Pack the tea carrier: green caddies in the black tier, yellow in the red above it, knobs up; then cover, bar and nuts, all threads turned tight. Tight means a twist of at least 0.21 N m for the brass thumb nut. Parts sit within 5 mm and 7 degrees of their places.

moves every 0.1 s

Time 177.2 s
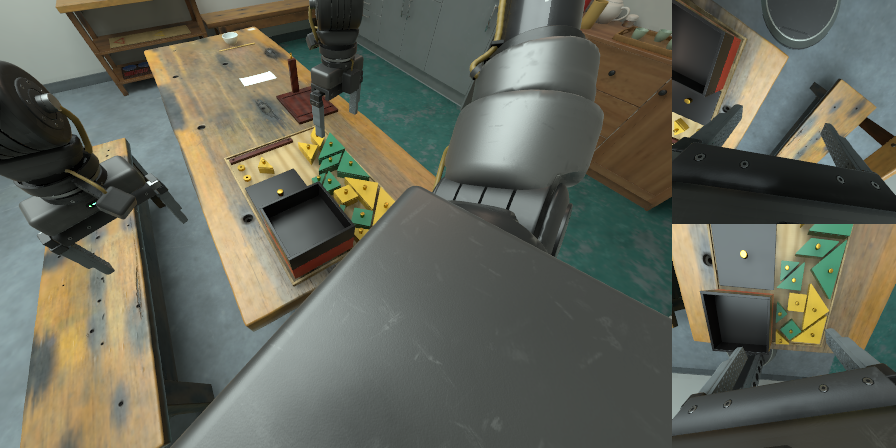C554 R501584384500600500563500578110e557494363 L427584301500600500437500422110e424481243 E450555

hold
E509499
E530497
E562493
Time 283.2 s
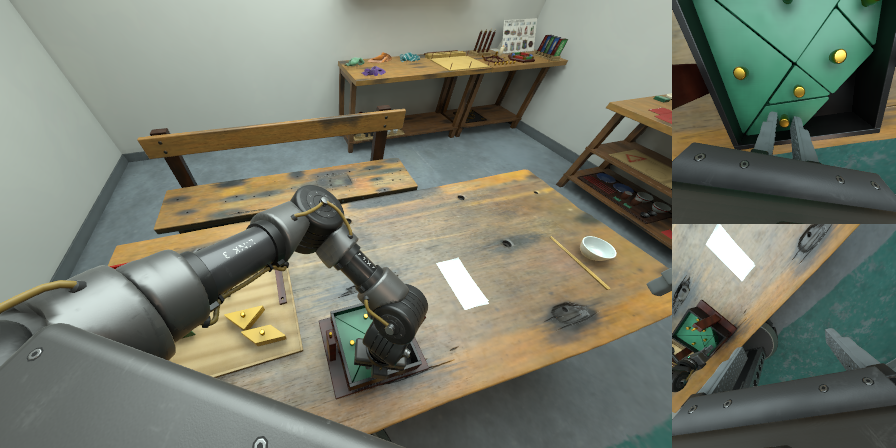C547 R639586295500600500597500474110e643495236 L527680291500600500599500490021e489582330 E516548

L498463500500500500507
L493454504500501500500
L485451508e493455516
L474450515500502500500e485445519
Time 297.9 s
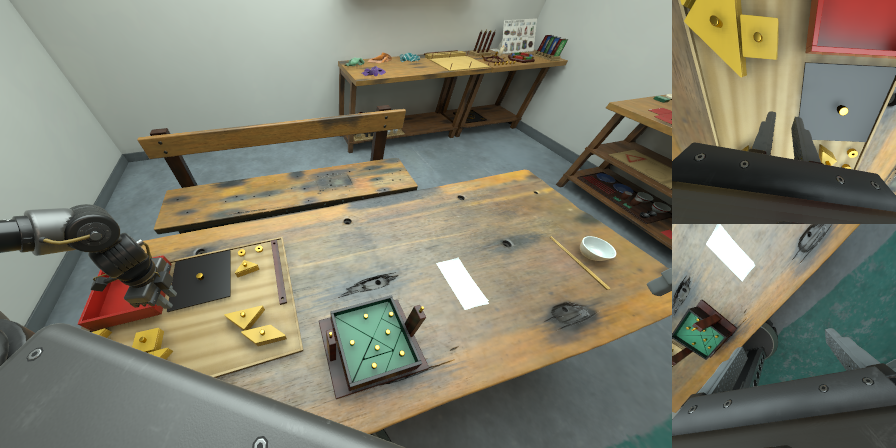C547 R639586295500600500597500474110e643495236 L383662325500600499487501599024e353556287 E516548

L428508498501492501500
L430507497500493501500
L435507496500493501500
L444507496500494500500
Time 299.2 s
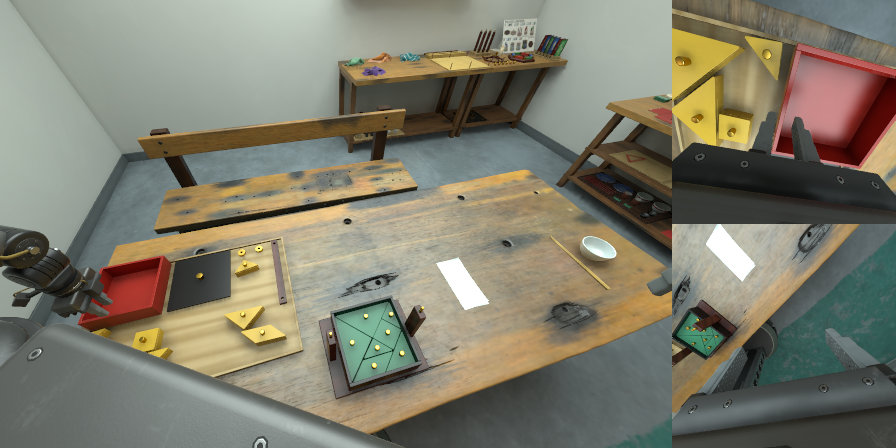C547 R639586295500600500597500474110e643495236 L338669321499600499472500596024e350555280 E516548

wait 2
L500505500
L500512500
L501522500
L501530500501500500500
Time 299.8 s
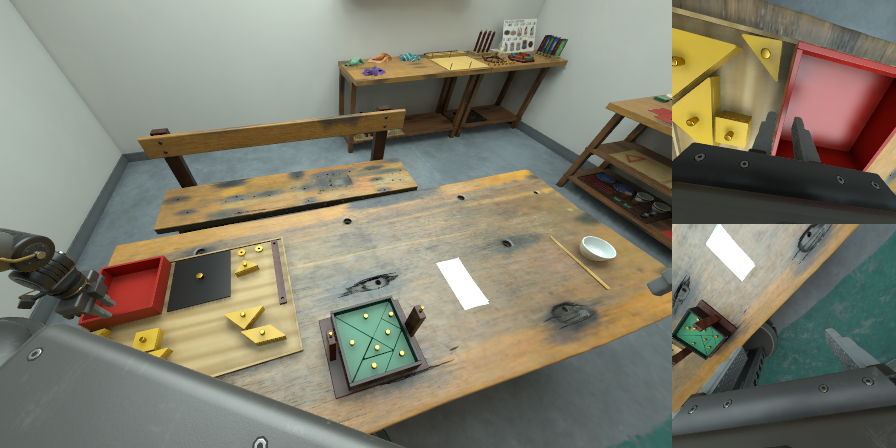C547 R639586295500600500597500474110e643495236 L338674322500600499472500596024e351557283 E516548

L500535500
L500534500
L501526500
L500517499
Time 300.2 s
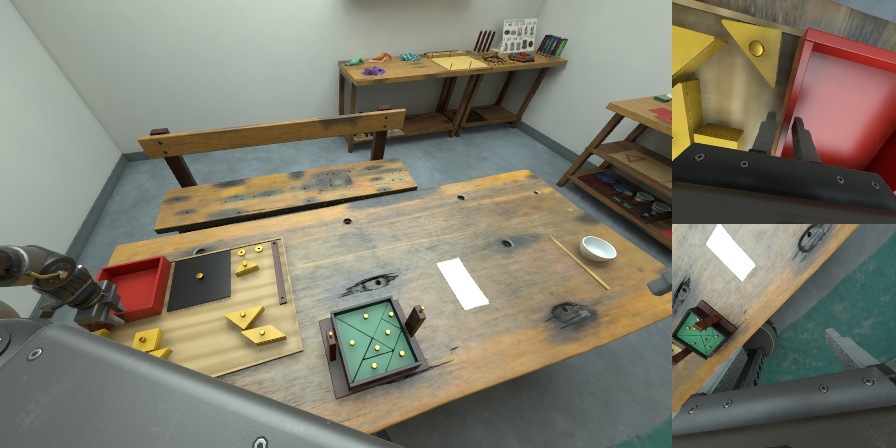C547 R639586295500600500597500474110e643495236 L339687321500600500472500596024e356564291 E516548

L500509500e502510502
L500505500e501505499
L500502499500500499500
hold
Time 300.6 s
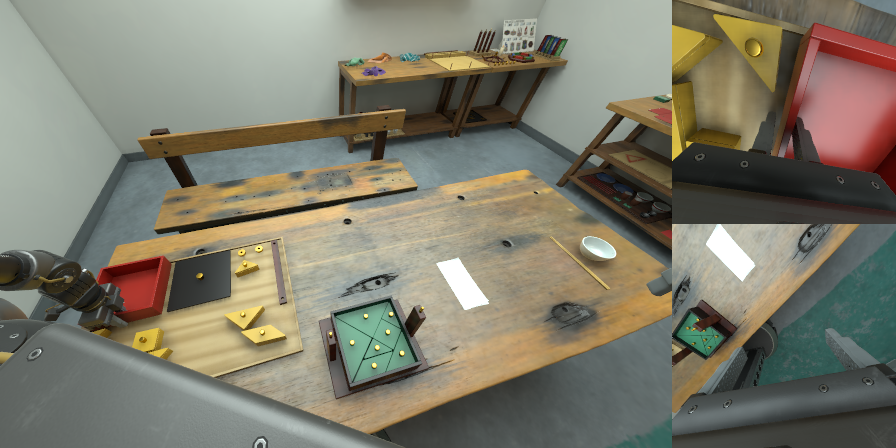C547 R639586295500600500597500474110e643495236 L339690321500600500472500596024e356566292 E516548

hold
L500500500500500500476
hold
hold
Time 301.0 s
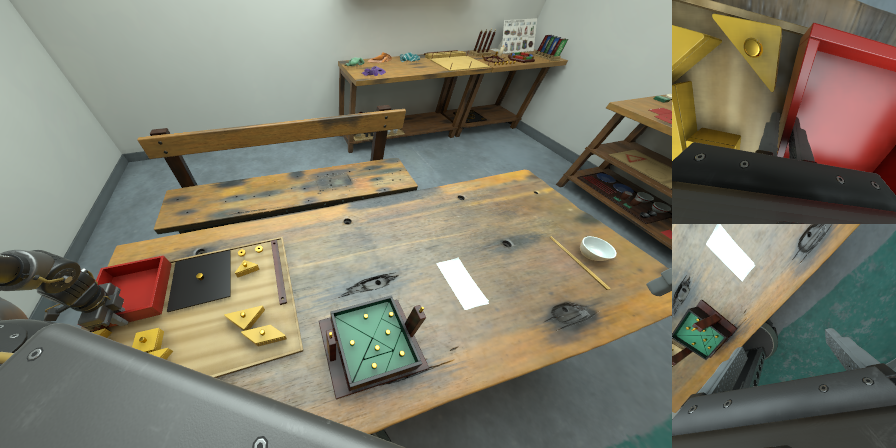C547 R639587295500600500597500474110e643495236 L339690321501600500472500596014e356567292 E516548

hold
hold
hold
L500494500
L500488500
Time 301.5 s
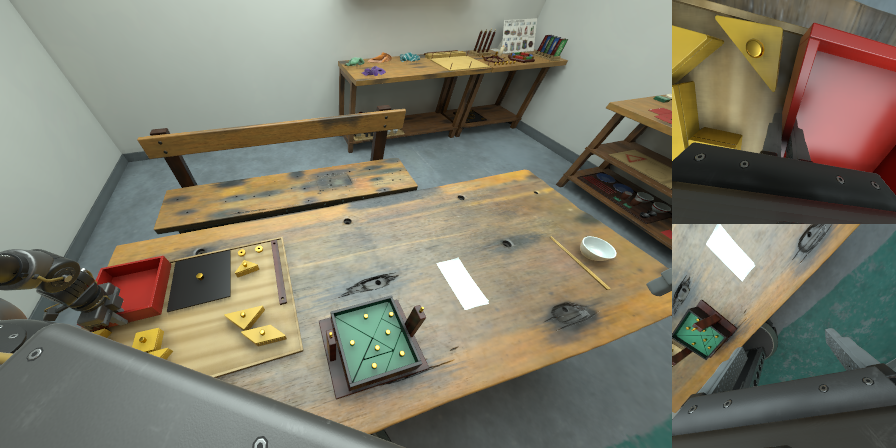C547 R639586295500600500597500474110e643495236 L339689321501600499472501596008e356566292 E516548

L500478501
L501472500
L505468501502502501500
L512471503501505501500
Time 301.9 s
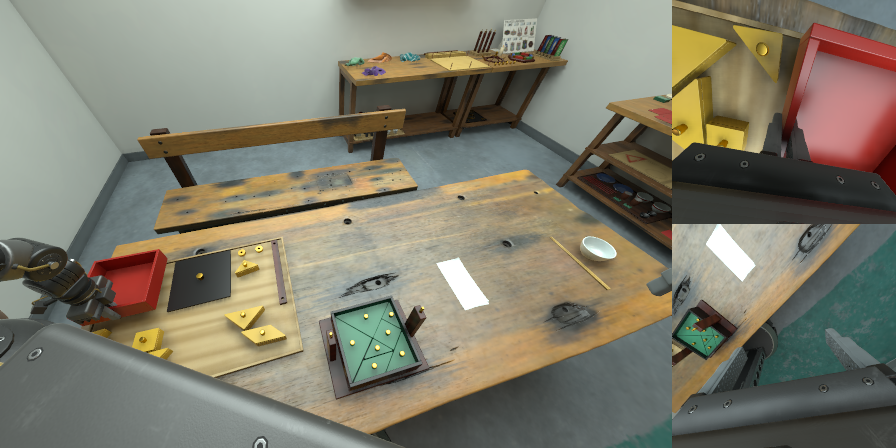C547 R639586295500600500597500474110e643495236 L340678321500600499473501596008e353560286 E516548

L522475505501510500500
L532479507501514500500
L544479510501520500500
L554479511501524500500
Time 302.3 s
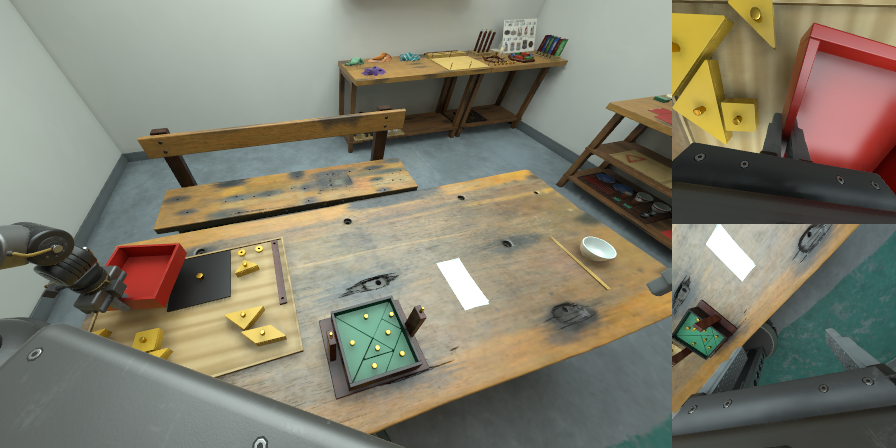C547 R639586295500600500597500474110e643495236 L354670325500600499496501600008e352556282 E516548

L564478511501528499500
L569478510501530499500
L571479511501532499500
L571479510501532499500
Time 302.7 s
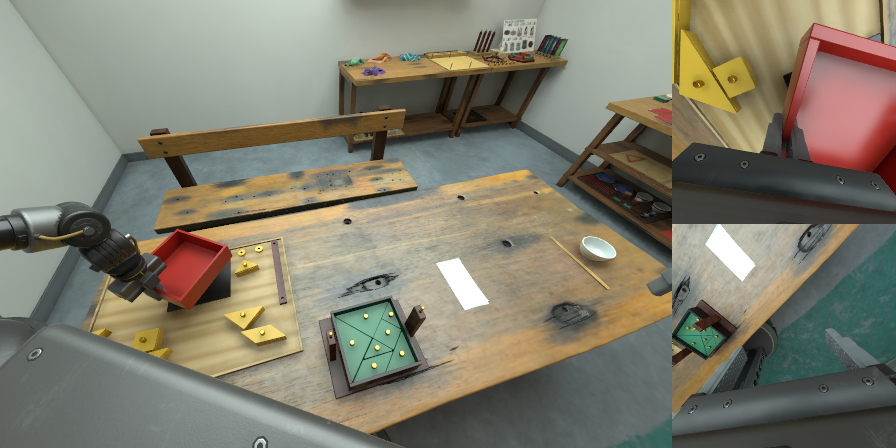C547 R639586295500600500597500474110e643495236 L381662329500600499538501592008e353556287 E516548

L571479508501532499500
L570479506501531499500e520505538
L571479504500532499500e527502546
L570478504500531499500
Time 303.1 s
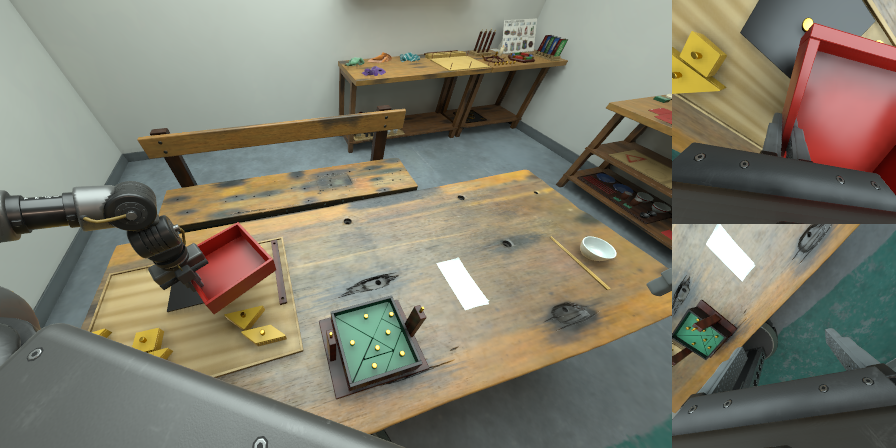C547 R639586295500600500597500474110e643495236 L406654332499600499571501571008e361558303 E516548

L570479502500531499500
L570480501501531498500e545492551
L571479500501531498500e554478554
L570478498501531498500e563470553
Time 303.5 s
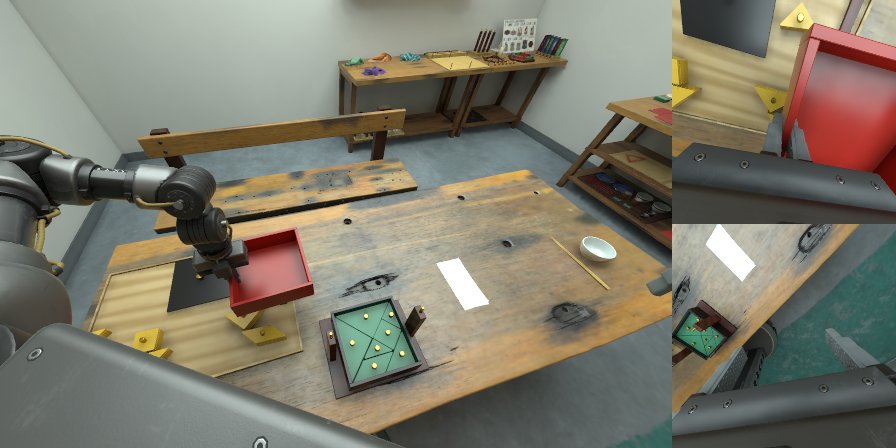C547 R639587295500600500597500474110e643495236 L437646333499600500596501528008e380555325 E516548

L569478496500531499500e567474545
L570480495500532499500e573475538
L570485494500532499500e575480531
L570490494500532498500e573485524
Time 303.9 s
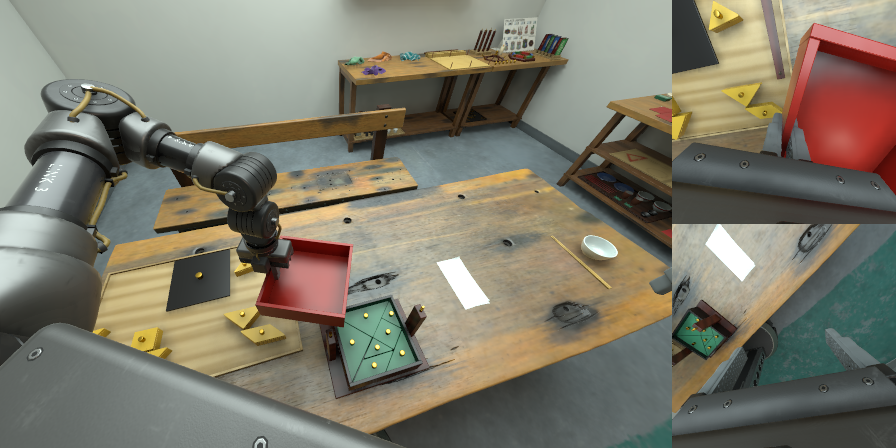C547 R639585295500600500597500474110e642495236 L465638332498600500598502483008e409544343 E516548

L569495492499531498500e570494517
L569499491499531498500e569499511
L569501489500531498500e571503504
L570500488500531498500e569502499
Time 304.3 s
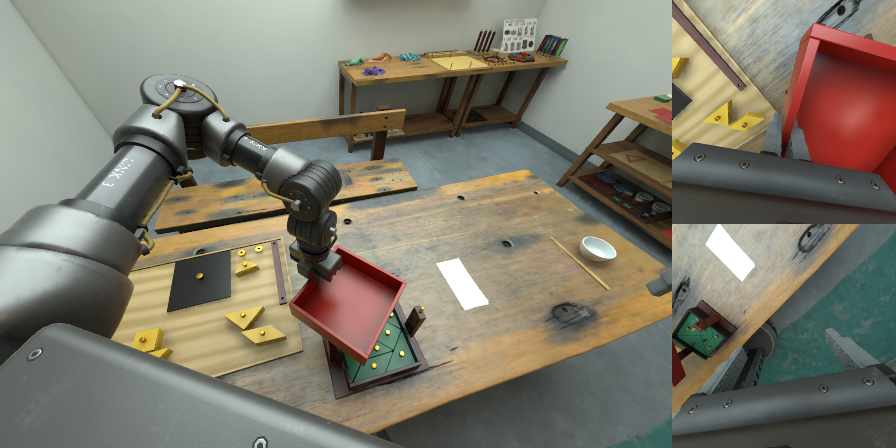C547 R639587295500600500597500474110e643495236 L493639328498600500581502441008e440543348 E516548

L570500486499531498500e567501494
L568500486499530498500
L563500485499528498500
L557501485499526498500
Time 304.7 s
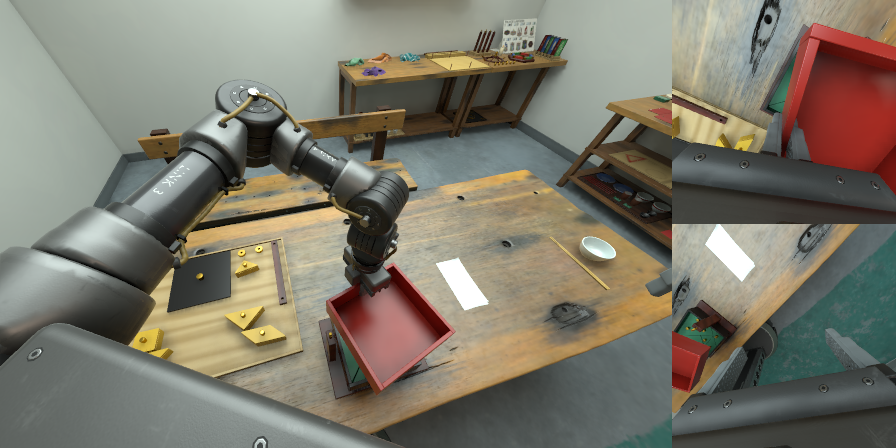C547 R639587295500600500597500474110e643496236 L517640324498600500554501416008e468545345 E516548

L546500488499521498500
L536501490499516499500
L524501493499511499500
L515501496499507499500
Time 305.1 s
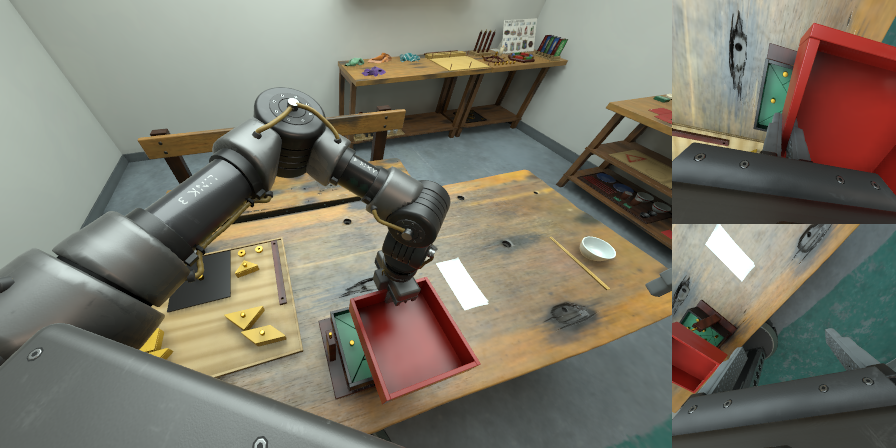C547 R639587295500600500597500474110e642496236 L534641320499600501530501405008e483545339 E516548

L506499498499503499500
hold
hold
L500499500498500499500
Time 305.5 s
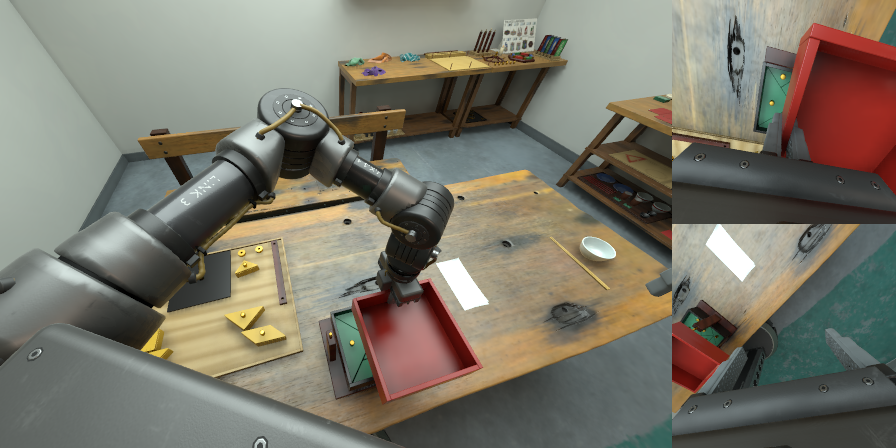C547 R639587295500600500597500474110e643496236 L535641320499600501528501404008e484545338 E516548

hold
hold
hold
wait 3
L495498503
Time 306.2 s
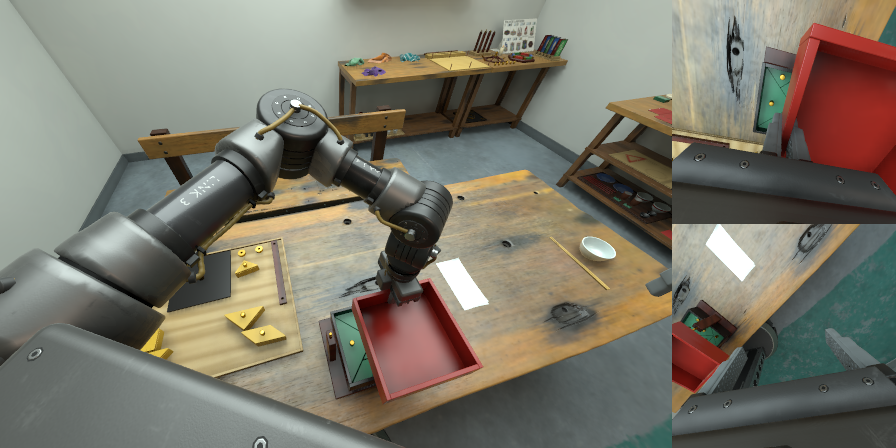C547 R639587295500600500597500474110e643496236 L535641320500600500528500404008e484546339 E516548

L490498507
L481499515
L474500521
L472506523
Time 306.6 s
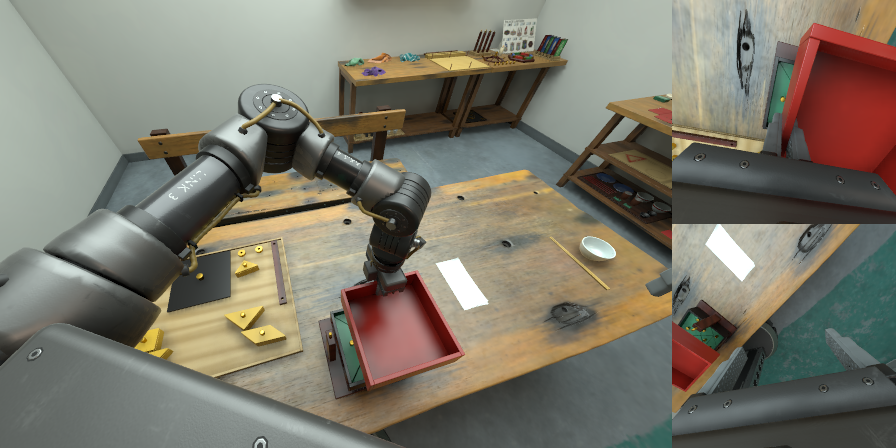C547 R639587295500600500597500474110e643496236 L527642326500600500528500404008e476545342 E516548

L475514521
Re499500500 L484527513e488516505
L493535506
L498542501
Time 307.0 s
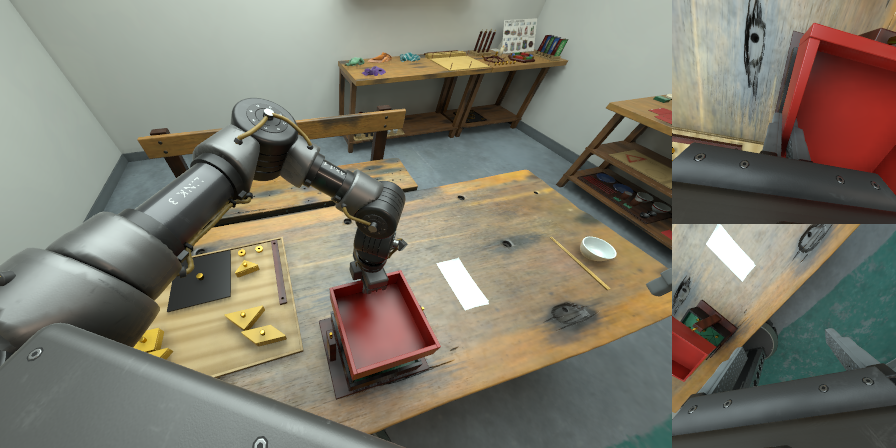C547 R639587295500600500597500474110e643495236 L521653331500600500528500404008e471551344 E516548

L500542500
L499538499
L499530499
L499522499
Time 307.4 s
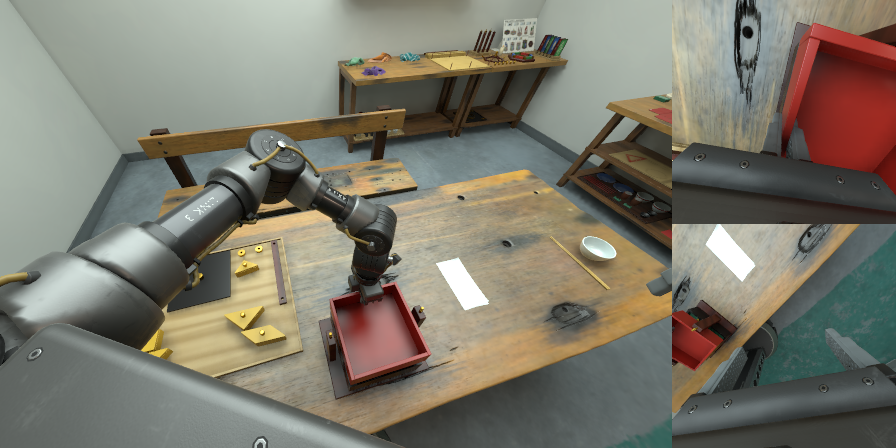C547 R639587295500600500597500474110e643495236 L521668331500600500528500404008e472563343 E516548

L500515499
L500510499
L501507499
L500505499
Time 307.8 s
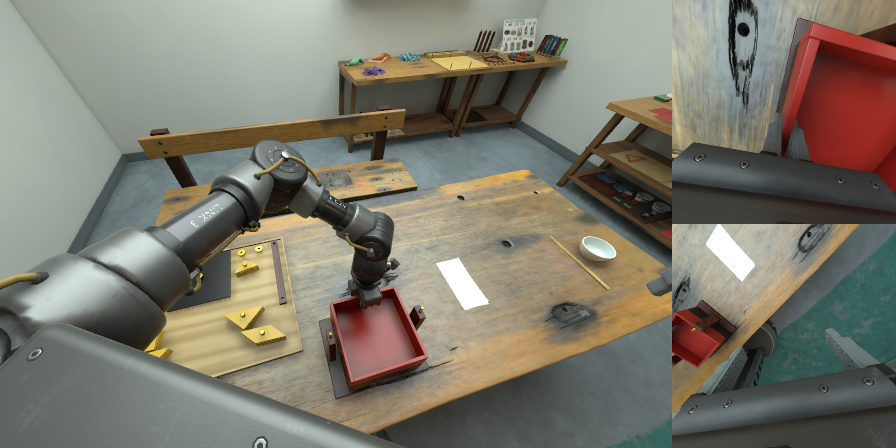C547 R639587295500600500597500474110e642495236 L521673331500600500528500404008e473567342 E516548

L500503499
hold
hold
hold
L500500500500500500514
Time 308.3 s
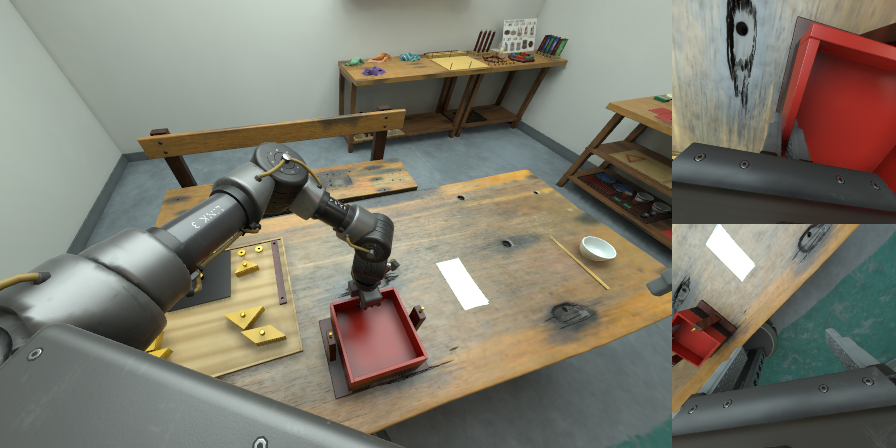C547 R639587295500600500597500474110e642495236 L521674331500600500528500404008e473568342 E516548

hold
hold
hold
L499496500
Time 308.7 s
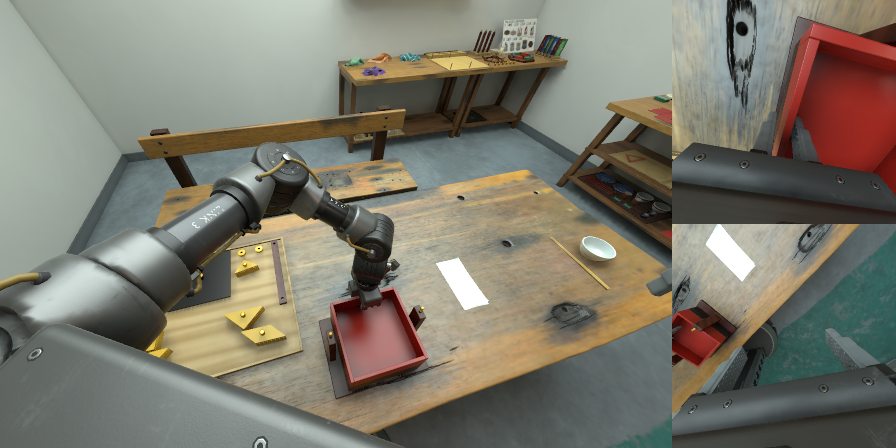C547 R639587295500600500597500474110e643495236 L521674331500600500528500404022e473568342 E516548

L499490500
L500481500
L500471500
L499469499500500500506
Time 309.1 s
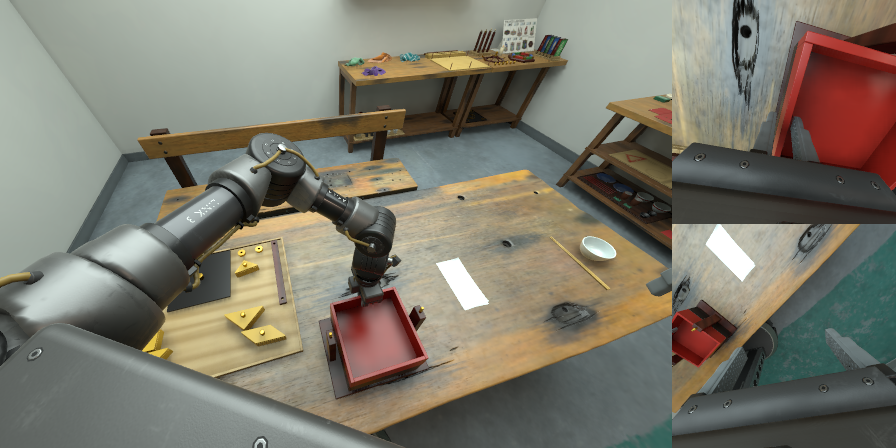C547 R639587295500600500597500474110e643495236 L521667331500600500528500404022e472563343 E516548

L496473499500499500500
L489482496500498500500
L479490495500496500500
L468495491500494500500
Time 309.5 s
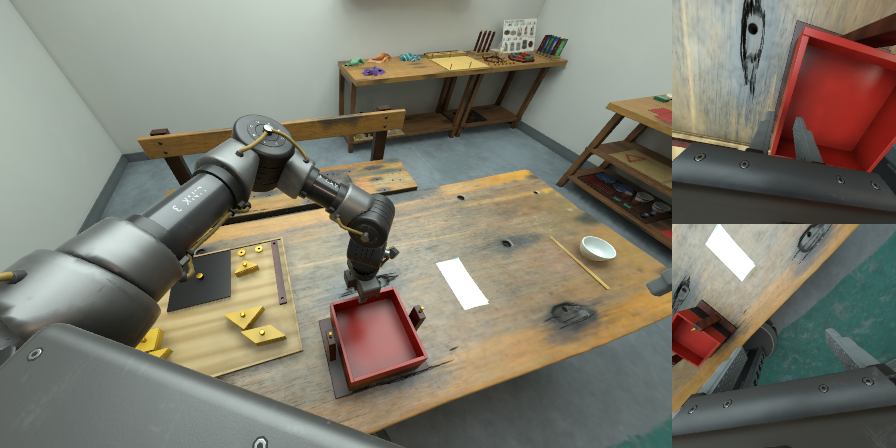C547 R639587295500600500597500474110e642495236 L517659330500600500531500405028e467557345 E516548

L457497489500492500500e466495509
L446498485499490500500
L437500483499488500500
L433502481500488501500
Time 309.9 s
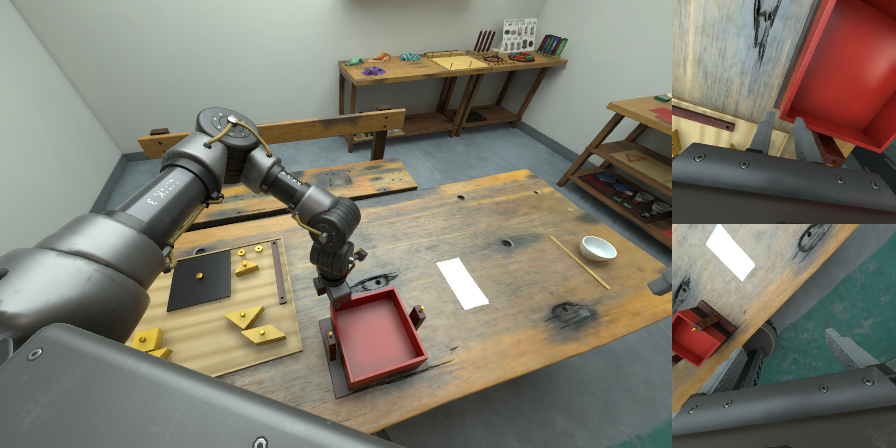C547 R639586295500600500597500474110e642495236 L497657324501600500543500410028e450556348 E516548

L429504480500487501500
L430505480500487500500e439506498
L429506481499487500500
L430507480499487500500e425515484
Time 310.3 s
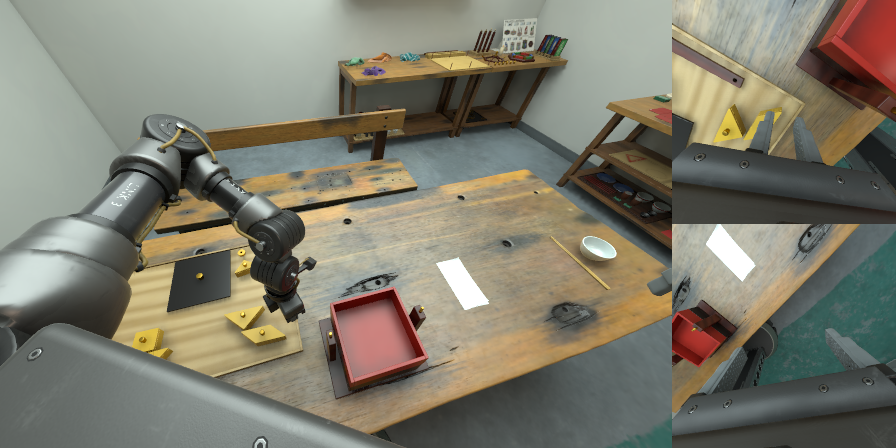C547 R639587295500600500597500474110e642495236 L468659316500600500559500419028e425559347 E516548

L430507480500487501500e418520476
L430507480500487501500e416515466
L430507481500487500500e410511450
L430507480500487500500e407506437
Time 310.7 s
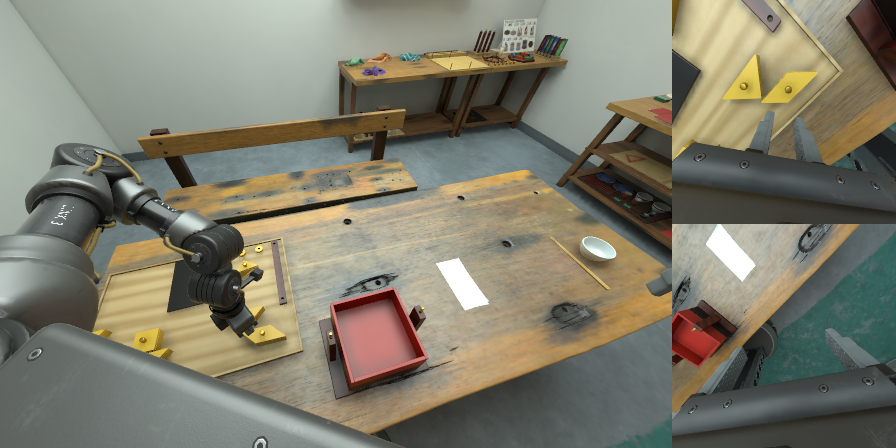C547 R639587295500600500597500474110e643495236 L444662308500600500571500430028e390566332 E516548

L430506480500487500500
L429506480500487500500
L429507481500487500500
L430507481500487501500
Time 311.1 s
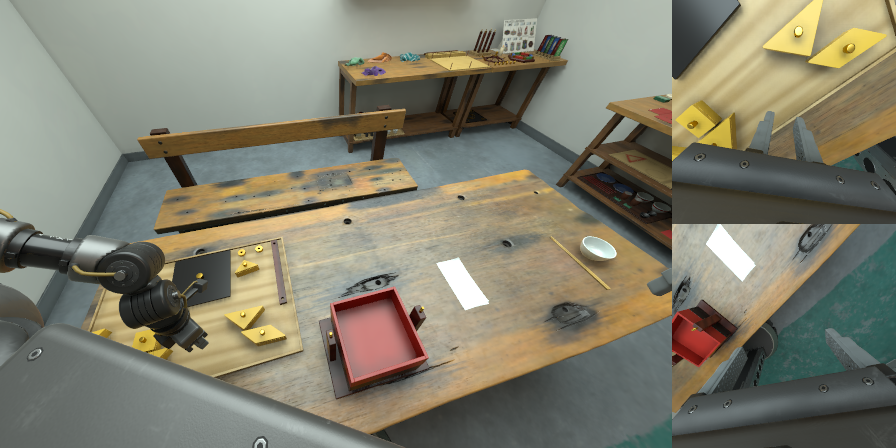C547 R639586295500600500597500474110e643495236 L416665300500600500583499444028e359562299 E516548

L431506481500487500500
L431506481500487500500
L429506480500487500500e483477430
L431506481500488500500e490482442
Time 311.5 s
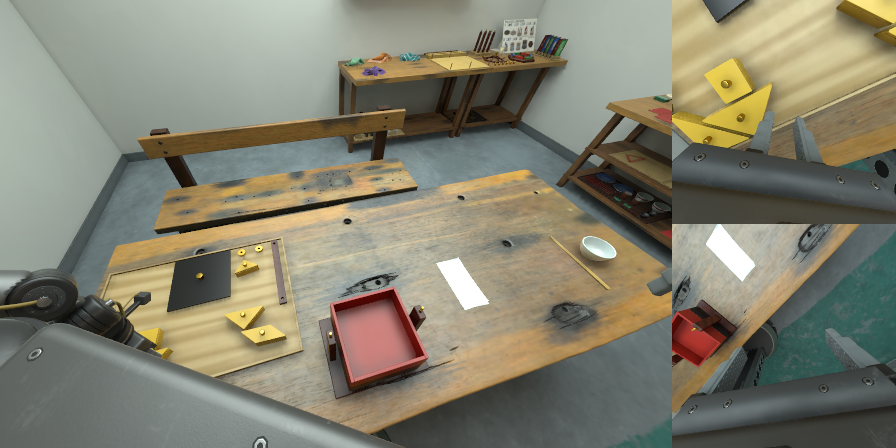C547 R639586295500600500597500474110e642495236 L384668291500600499593500462028e348552268 E516548

L430506481501487500500e495484452
L433506482501487500500e498488465
L437507482500488501500e499493473
L447506486500490500500
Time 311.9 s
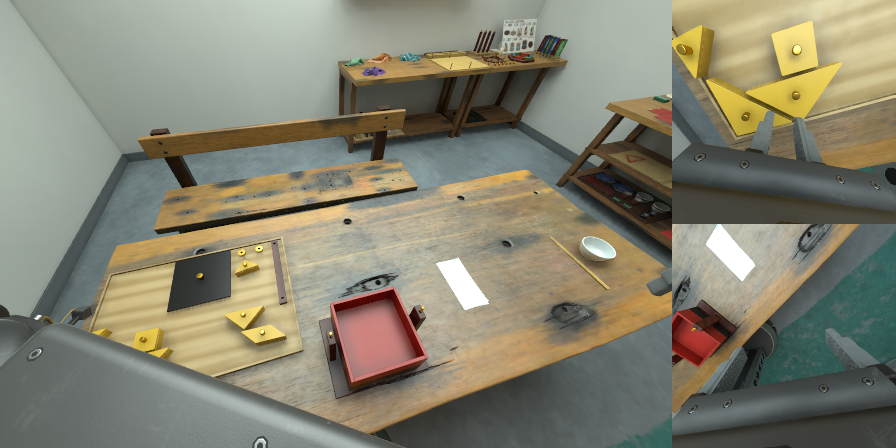C547 R639587295500600500597500474110e643495236 L357671283500600500598499479028e347548252 E516548

L457506488500492500500
L469506492500494501500
L479506494500496501500
L489505498
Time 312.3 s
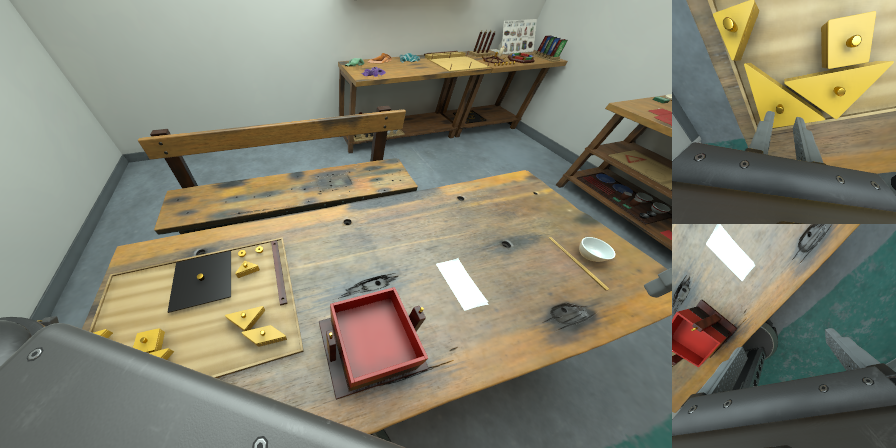C547 R639588295500600500597500474110e643496236 L344674279500600500599500487028e347548251 E516548

hold
hold
hold
hold
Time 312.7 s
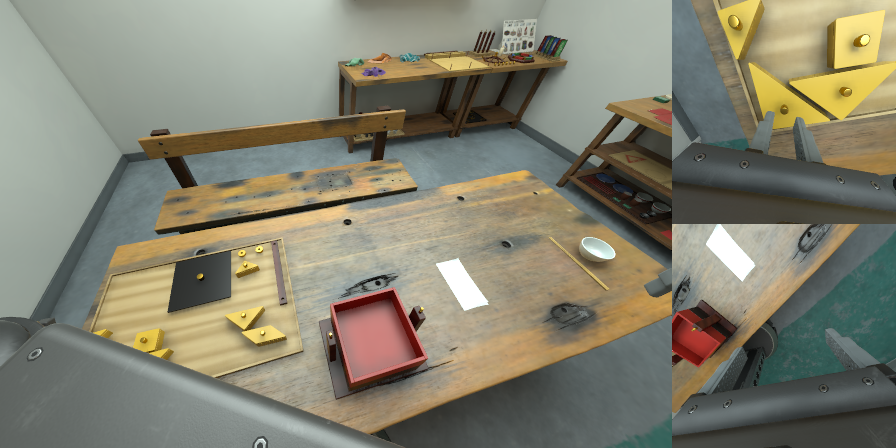C547 R639588295500600500597500474110e643496236 L342675279500600500599500488028e347549252 E516548

hold
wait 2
L500508499
L500516499
L500520499
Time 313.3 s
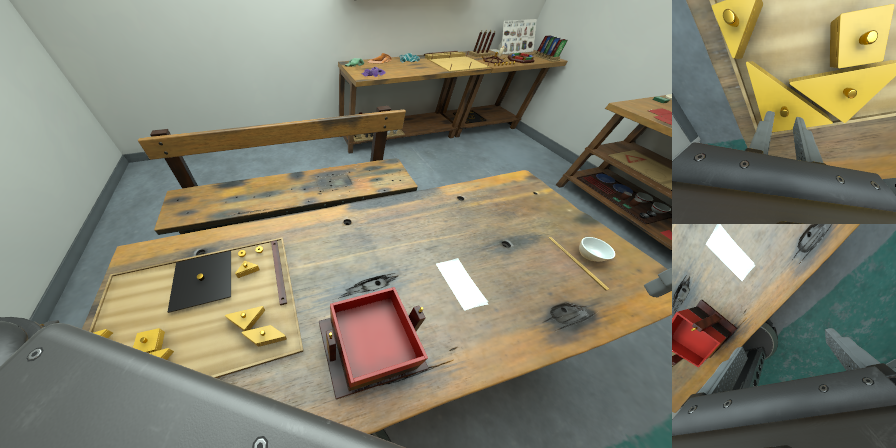C547 R639588295500600500597500474110e643496236 L342679278500600500599500488028e347551254 E516548

L498519501e501508533
L499518500e504504544
L501514499e504505538
L502510499
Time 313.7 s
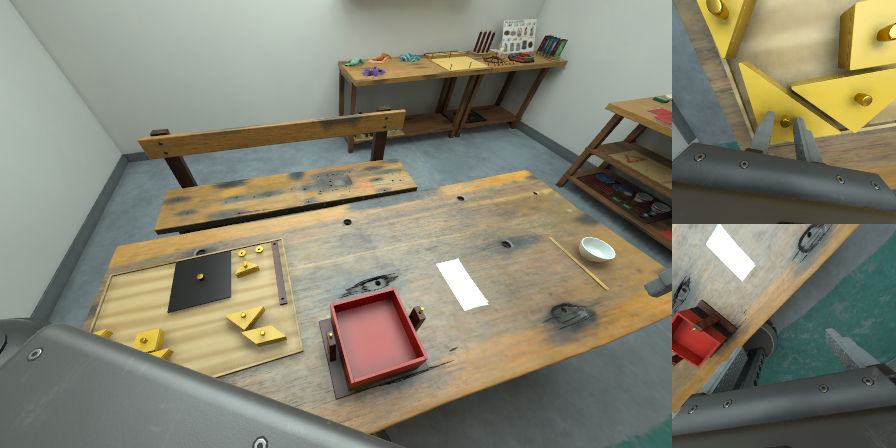C547 R639588295500600500597500474110e643496236 L342685278500600499599500488028e348553268 E516548

L501504500
hold
hold
hold
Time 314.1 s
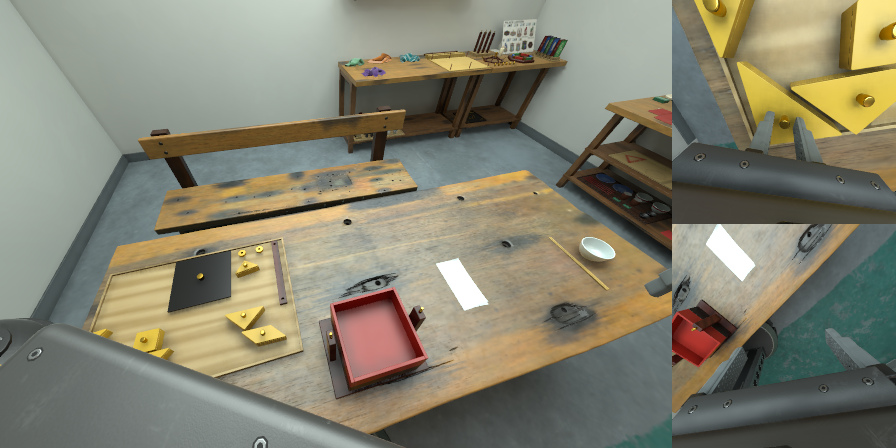C547 R639587295500600500597500474110e643496236 L342686278500600500599500488028e348554271 E516548

L500500500500500500472
hold
hold
hold
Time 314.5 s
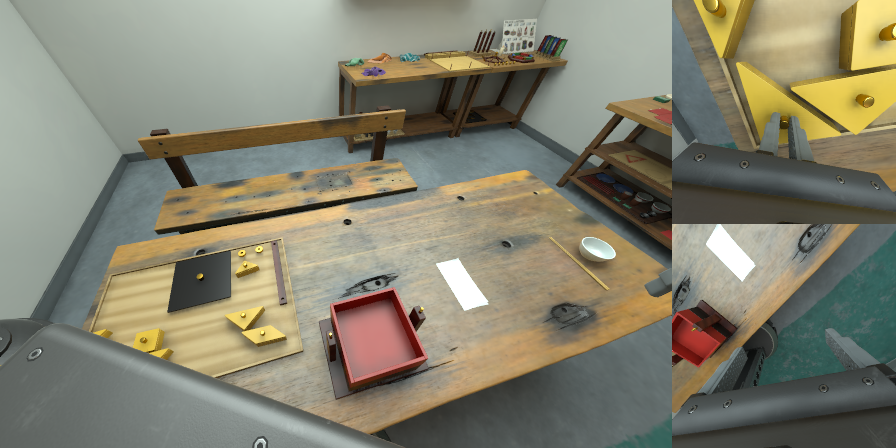C547 R639587295500600500597500474110e643496236 L342686278500600500599500488013e348554270 E516548

hold
hold
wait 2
L500494500
L500487500
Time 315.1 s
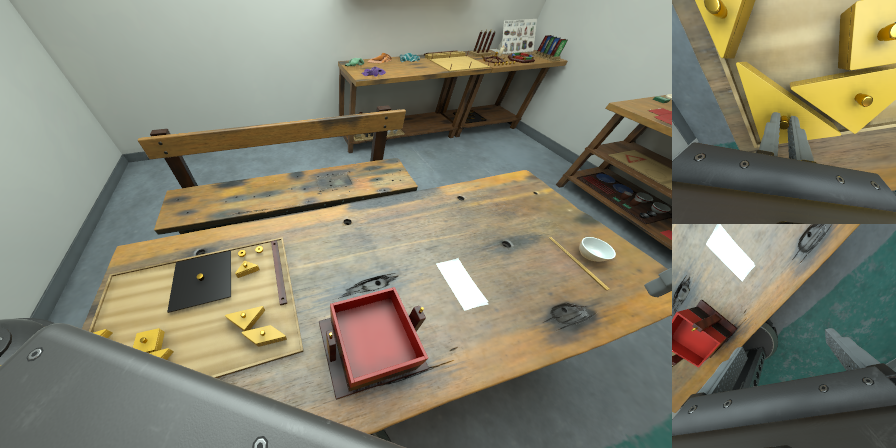C547 R639587295500600500597500474110e643496236 L342685278500600500599500488013e348553269 E516548

Re500500501 L500478500e497482482
L502473500e499476484
L505473503
L511477508500501500500
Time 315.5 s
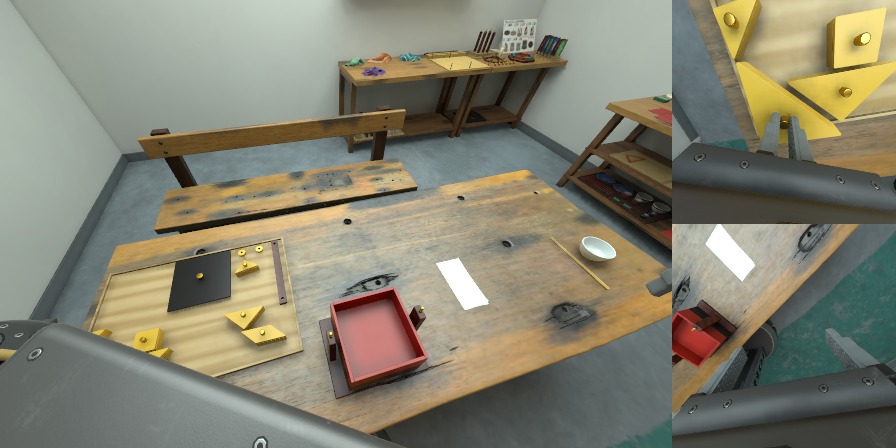C547 R639587295500600500597500474110e643496236 L343675279500600500599500488013e347545263 E516548

L521482515500502500500
L530485519500504500500
L541486526500505500500
L549486530500506500500
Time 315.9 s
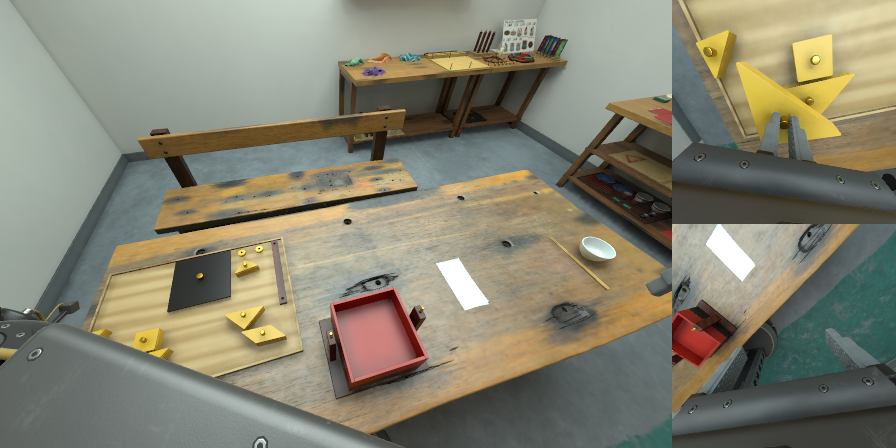C547 R639587295500600500597500474110e643495236 L356668288500600500598500483013e348542261 E516548

L557487533500507499500
L561487534500507499500
L563487532500507500500
L563486530500507500500
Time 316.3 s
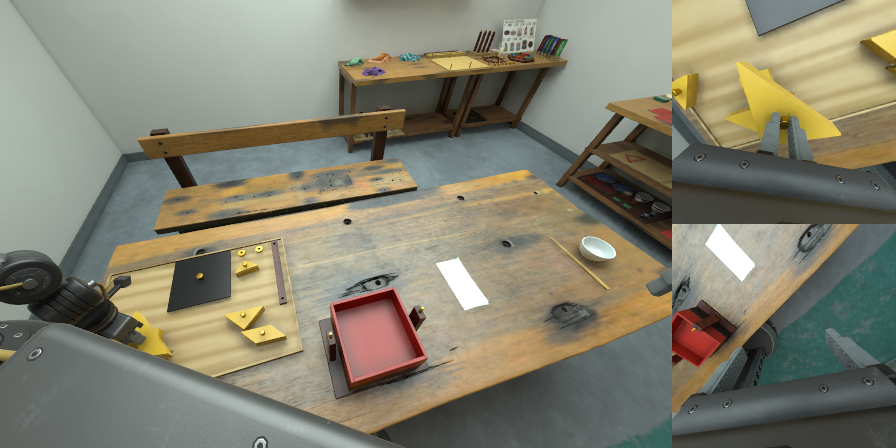C547 R639587295500600500597500474110e643495236 L380662301500600500596500473013e348547270 E516548

L563487528500507500500
L564487526500507500500
L565487523499508500500e522529557
L564486521499508500500e531523563
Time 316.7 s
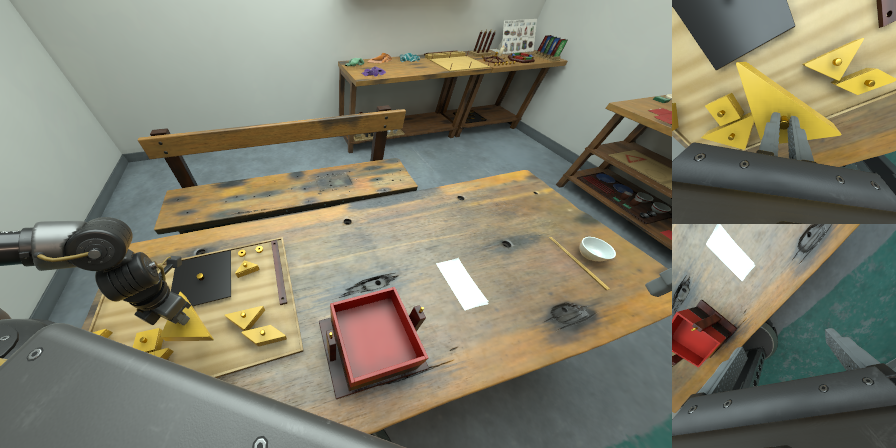C547 R639587295500600500597500474110e643496236 L406657312500600500593500463013e354559289 E516548

L564486520500507500500e538518566
L564487517500507500500e547514567
L565487514500507500500e558501570
L565486512500507500500e567486569
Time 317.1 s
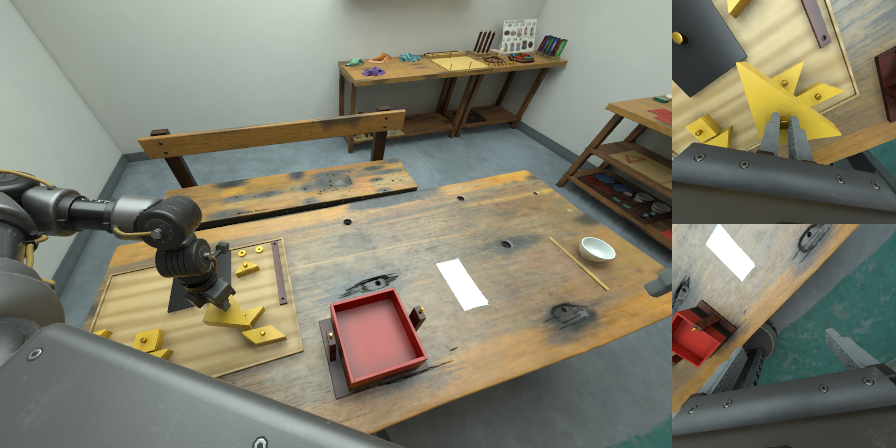C547 R639587295500600500597500474110e643496236 L429653318500600500589500455013e372564317 E516548

L565486510500507500500e574475564
L566486508499507500500e579475554
L565486506499507500500e581474542
L566486504500508500500e581476534
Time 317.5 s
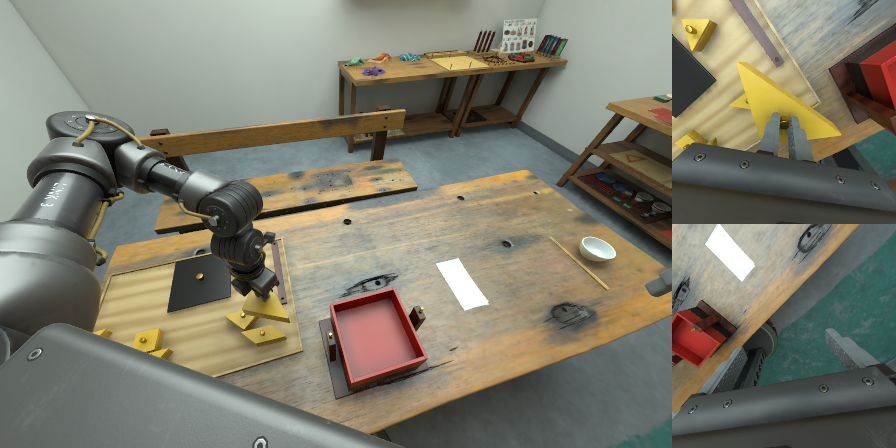C547 R639587295500600500597500474110e643495236 L458646323500600500584500445013e403554340 E516548

L567486501500508500500e580482524
L567488499500507499500e574487515
L568492497500507499500
L567497495500507499500
